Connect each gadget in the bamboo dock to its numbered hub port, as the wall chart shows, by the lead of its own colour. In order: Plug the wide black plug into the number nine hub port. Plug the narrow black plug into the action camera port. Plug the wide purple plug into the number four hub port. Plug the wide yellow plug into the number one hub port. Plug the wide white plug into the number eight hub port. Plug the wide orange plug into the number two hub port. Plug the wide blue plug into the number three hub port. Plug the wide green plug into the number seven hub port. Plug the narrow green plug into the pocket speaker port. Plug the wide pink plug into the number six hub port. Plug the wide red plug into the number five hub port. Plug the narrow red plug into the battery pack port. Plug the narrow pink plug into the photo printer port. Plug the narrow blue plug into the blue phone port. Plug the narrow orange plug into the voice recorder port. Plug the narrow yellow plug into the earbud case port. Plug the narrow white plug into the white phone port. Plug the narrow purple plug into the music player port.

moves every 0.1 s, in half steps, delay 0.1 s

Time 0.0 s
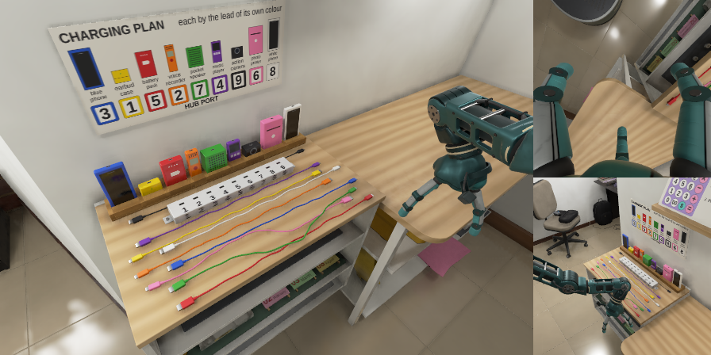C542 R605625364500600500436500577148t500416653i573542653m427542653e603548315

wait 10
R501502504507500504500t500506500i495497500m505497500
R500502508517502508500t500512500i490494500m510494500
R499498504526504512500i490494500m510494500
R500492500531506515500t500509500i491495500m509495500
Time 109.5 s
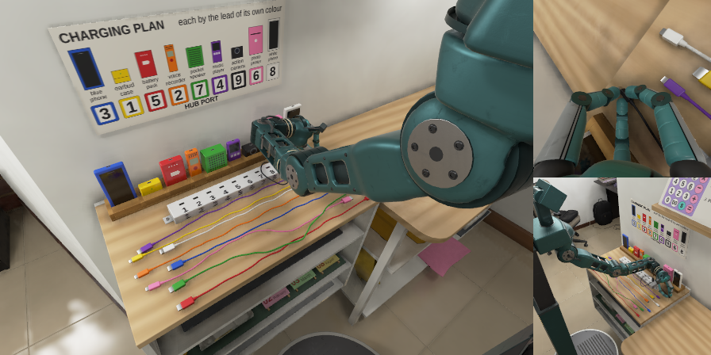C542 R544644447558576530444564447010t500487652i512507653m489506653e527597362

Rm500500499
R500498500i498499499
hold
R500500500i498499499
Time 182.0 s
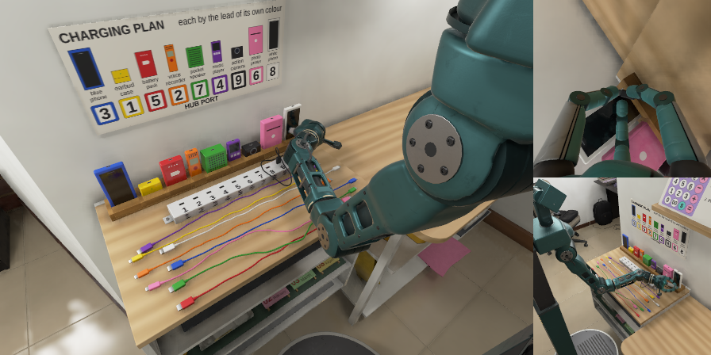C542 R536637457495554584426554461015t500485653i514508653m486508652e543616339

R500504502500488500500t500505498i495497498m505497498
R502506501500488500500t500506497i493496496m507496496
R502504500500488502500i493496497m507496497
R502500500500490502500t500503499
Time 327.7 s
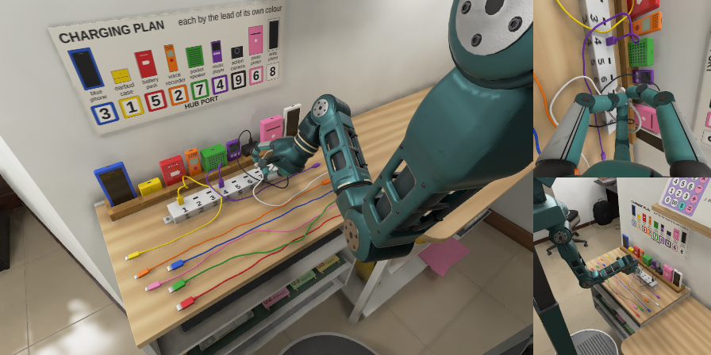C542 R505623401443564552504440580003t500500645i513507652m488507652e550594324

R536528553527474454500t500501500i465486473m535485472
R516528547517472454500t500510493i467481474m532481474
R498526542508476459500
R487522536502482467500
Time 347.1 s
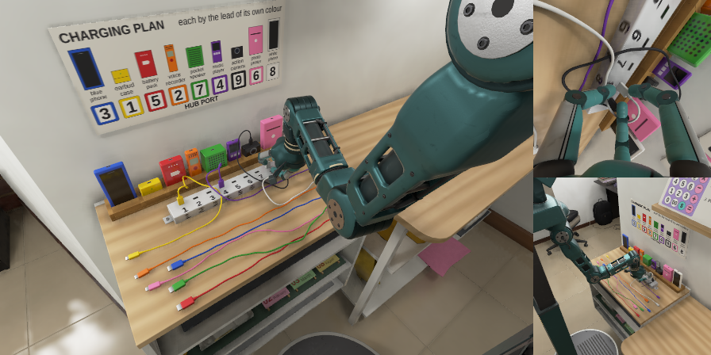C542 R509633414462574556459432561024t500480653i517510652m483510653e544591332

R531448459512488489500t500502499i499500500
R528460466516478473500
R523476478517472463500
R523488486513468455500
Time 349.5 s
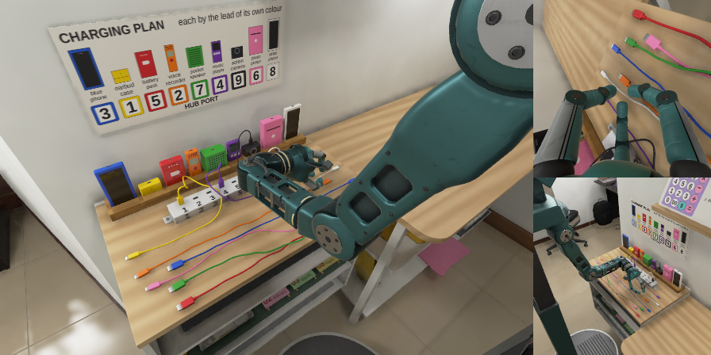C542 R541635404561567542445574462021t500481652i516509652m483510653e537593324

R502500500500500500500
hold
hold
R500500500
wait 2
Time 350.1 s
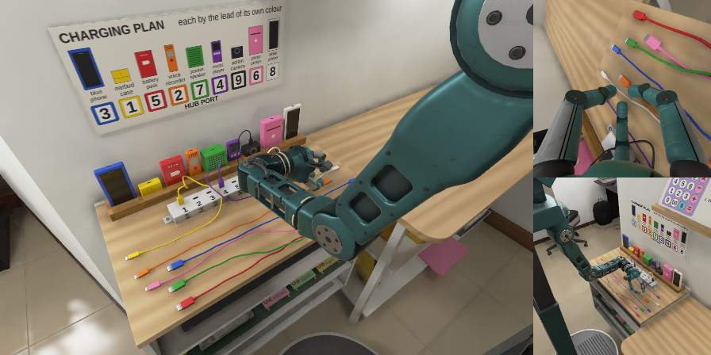C542 R541635404561567542445574462021t500481652i516509652m483510653e537593324

R508506506498500500500t500498500i502501500m499501500
R515512511499500502500
R522516515499500502500
R525520516497500505500
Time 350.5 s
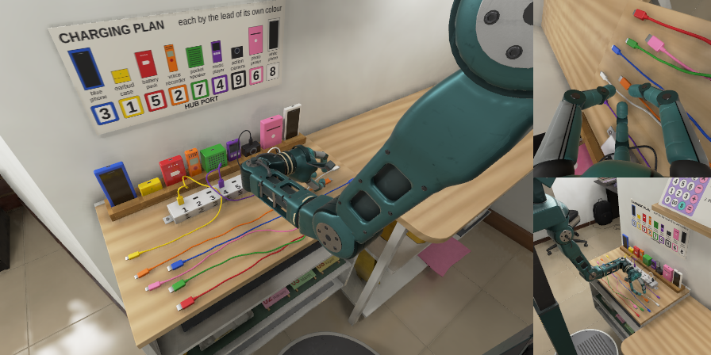C542 R543637405560568542444574461024t500480652i518510652m483510653e538593324

R525522516497500505500
R522522515497500505500
R516520513
R511518510
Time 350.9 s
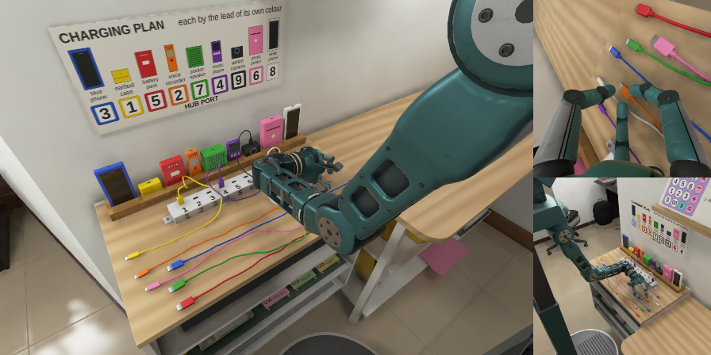C542 R548642409558571540442571460025t500479652i518510652m482510653e539592326

R507514504
R502510501
hold
hold
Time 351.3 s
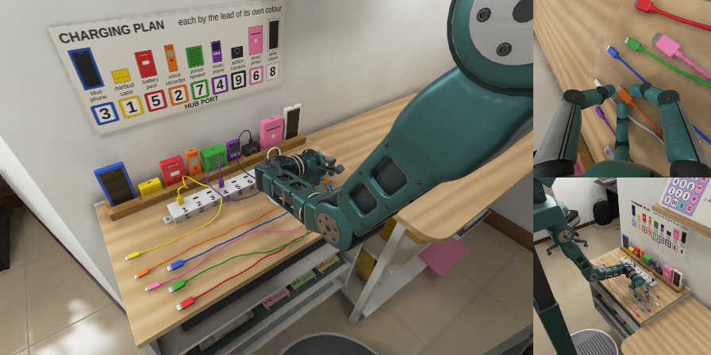C542 R550644410558571540442571460024t500479652i518510652m483510652e539592328

Ri500500501
R500502500t500504500i498499501m503498500
Rt500505500i497498500m504498500
R500504502t500505500i496498500
Rt500501499i498499499m502499499
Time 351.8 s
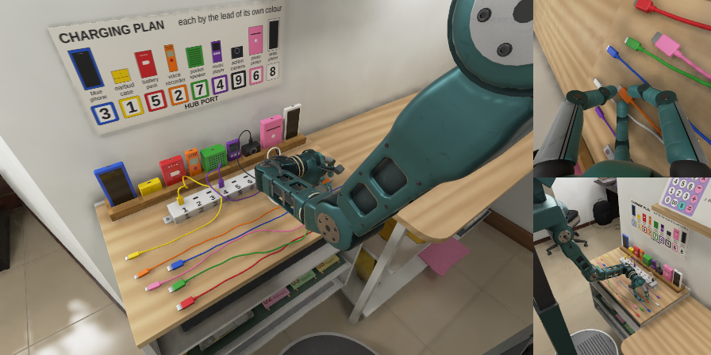C542 R550645410558571540442571460017t500484652i515509652m486508652e539592328

Rt500504498i493496497m506496497
Rt500506497i491495496m509495496
hold
hold
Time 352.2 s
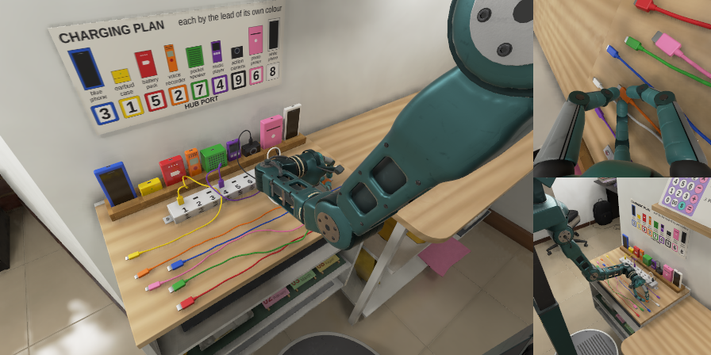C542 R550645410558571540442571460012t500488650i514508652m487508652e539592328

Rt500501500
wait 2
R500486500
R498468500505500503500
R492450502512500507500
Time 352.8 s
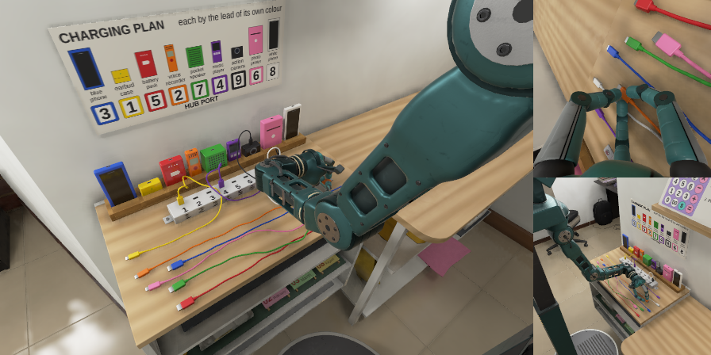C542 R549643410558571541441571460011t500490650i514508652m487508652e539592326

R484440502522502513500
R472444503532502519500
R458454507539502523500
R451472509541502525500
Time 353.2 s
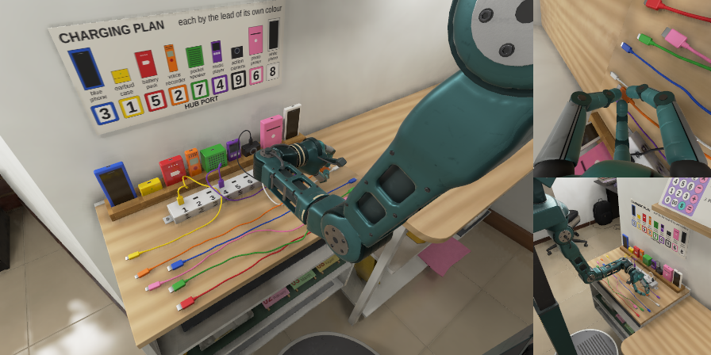C542 R544631411550568554433569474011t500490650i514508652m487508652e541594322

R447490511541502525500
R449506511539502523500
R453518512537502524500
R462530512532500521500
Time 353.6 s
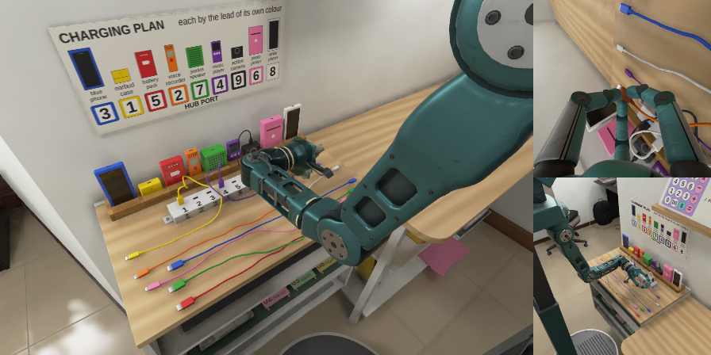C542 R533629414539557572421561496011t500490650i514508652m487508652e538593323

R471536509527500516500
R481532507517500510500
R489526507508500506500
R494518508503500503500
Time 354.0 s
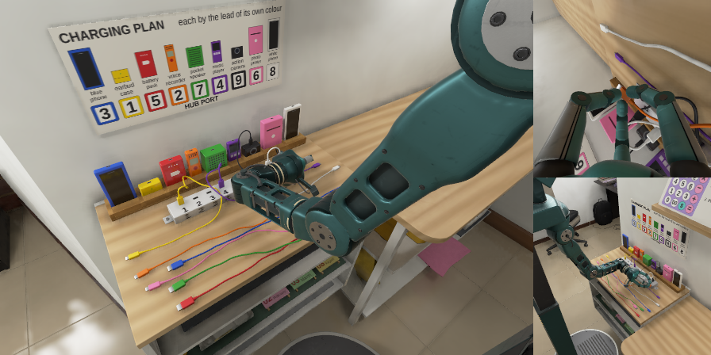C542 R528635416535547581415553505011t500490650i514508652m487508652e534592325

R496512507
R497508505
R497504503
hold
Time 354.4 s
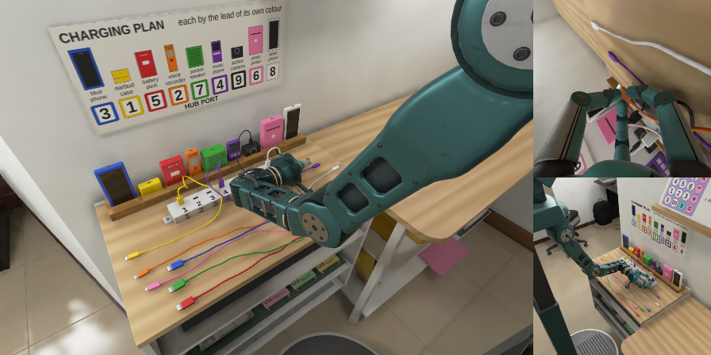C542 R527638417534546582415552506011t500490650i514508652m487508652e532590328

hold
Rt500501500
hold
Ri491495496
Rm509495496
hold
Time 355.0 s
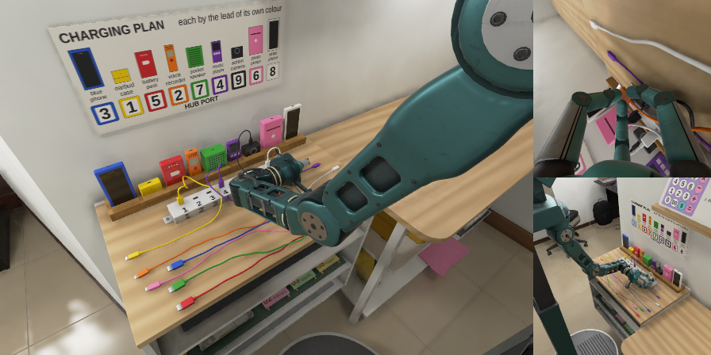C542 R526638417534547582415552506010t500491650i514508652m487508652e531590328

R499502502
R499504502t500495503i499499501m501499500
R497506505
R497508505i498499500
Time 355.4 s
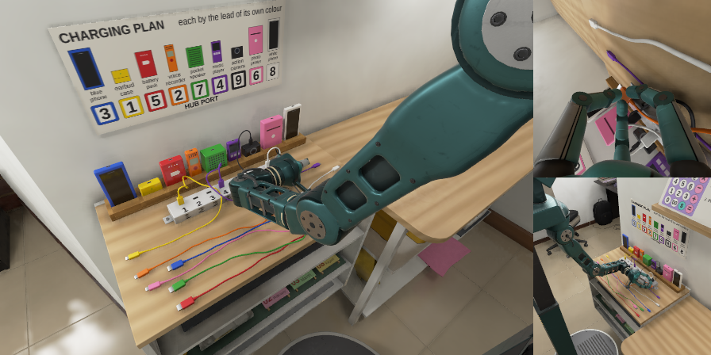C542 R526639418534547582415552506011t500490650i514508653m486508653e531590329

R497506505i497498499
R495504505t500499500i496498498m503498499
hold
Ri495497498
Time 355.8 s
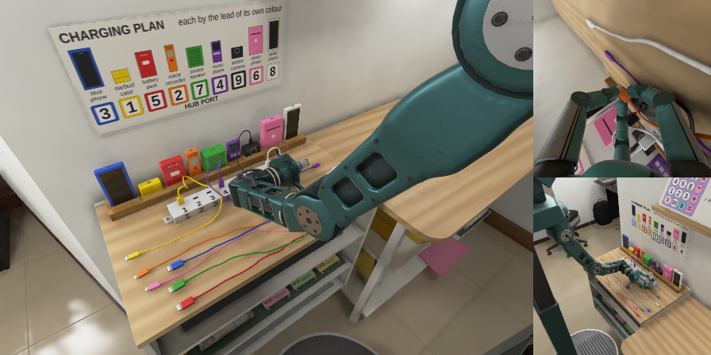C542 R526640418534547582415552506015t500486653i515508654m486508653e529589331

R499502502
Ri495497498m504498498
hold
Rm505497498
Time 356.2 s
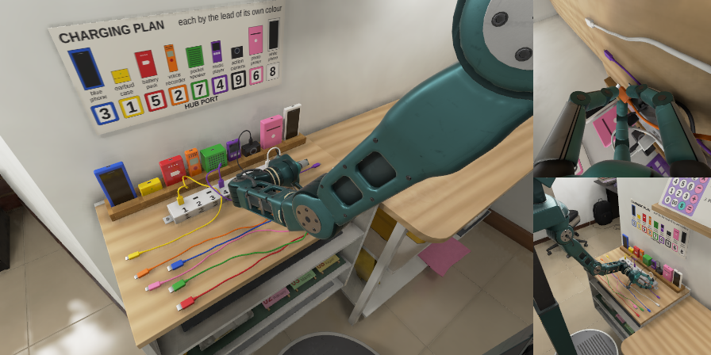C542 R525640418534547582415552506015t500486652i514508653m486508653e529589331

R499502504i494497497
R497504505
Rm505497498
Ri494496497m506497498
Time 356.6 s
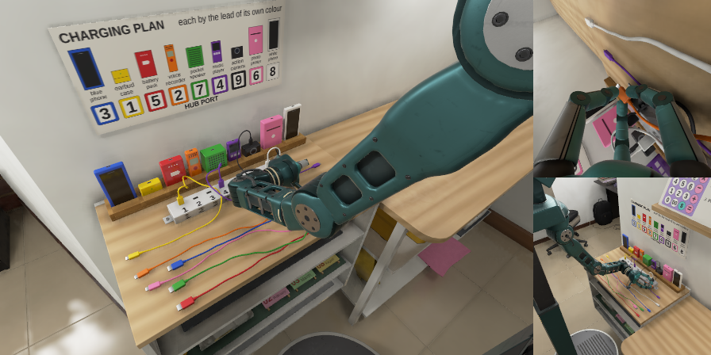C542 R525640419534546582415552506014t500486652i514508653m486508653e529588331

R497504505
Rm506496497
hold
Ri493496497m507496497
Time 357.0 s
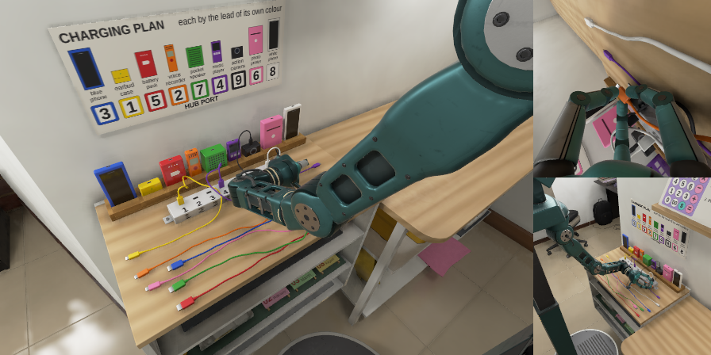C542 R525640419534546582415552506014t500486652i513508653m486508653e529588332

Rm507496497
R499502502
Rm508496497
R499502502
Rm508495496
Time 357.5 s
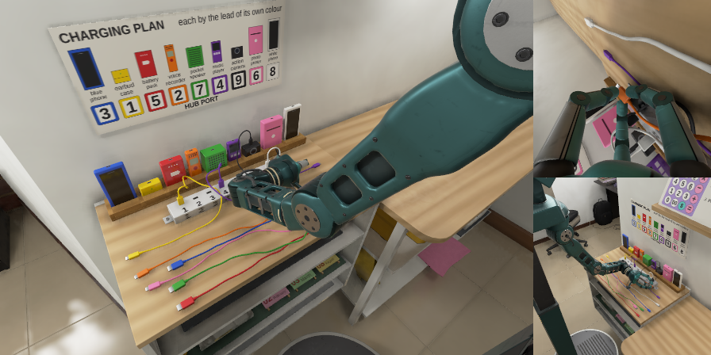C542 R525640419534547582415552506014t500486652i513508653m486508653e529588331

Rt500498500i494496496m507496496
Ri495497496m506497496
R497502505t500498500
Ri495497497
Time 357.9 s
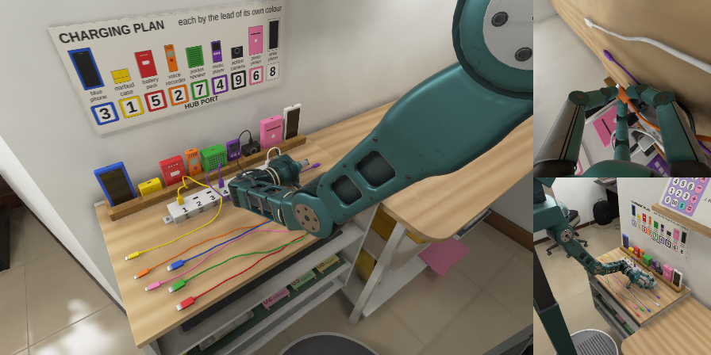C542 R525640419534547582415552506015t500484652i514508652m486508652e529588331

Rm505497497
hold
Ri495497498
Rm504497498
hold
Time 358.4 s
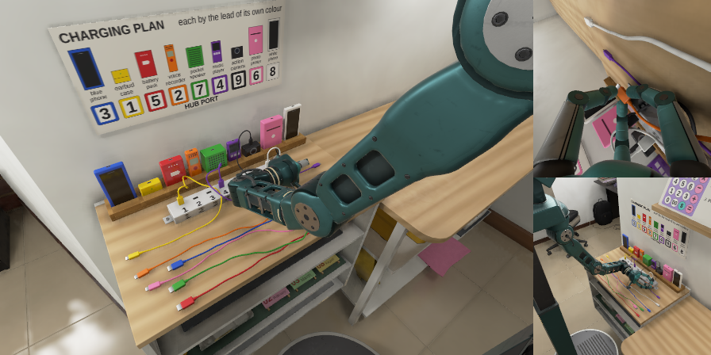C542 R525640419534547582415552506016t500483653i514508652m486508652e529588332

hold
R499500502
R498498500m503498499
R499496502i495497499
hold
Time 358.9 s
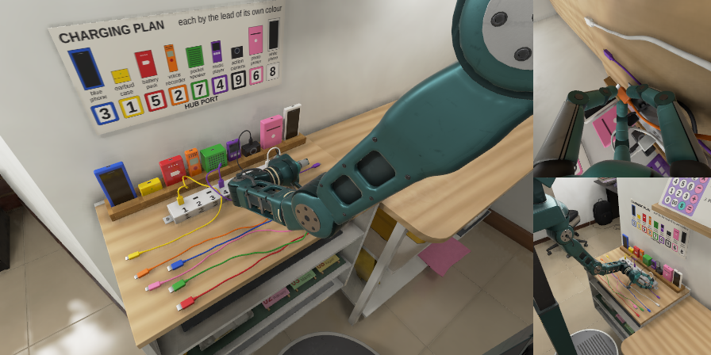C542 R525640419534547582415552506016t500483653i514508652m486508652e529588331

R497500503
R497502505
R497502505i496498498
hold
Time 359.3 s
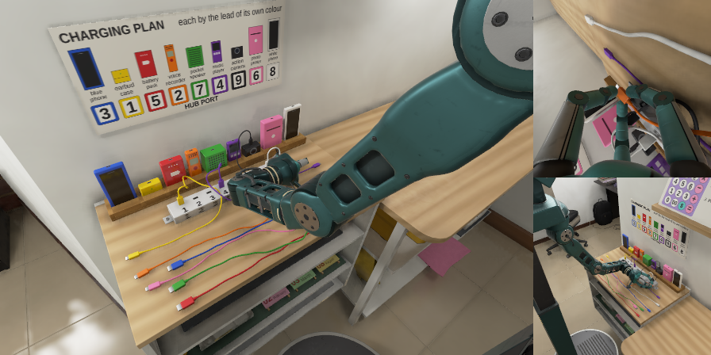C542 R525640419534547582415552506016t500483653i514508653m486508652e528588332

R499502502m503498499
hold
Ri497498498
hold
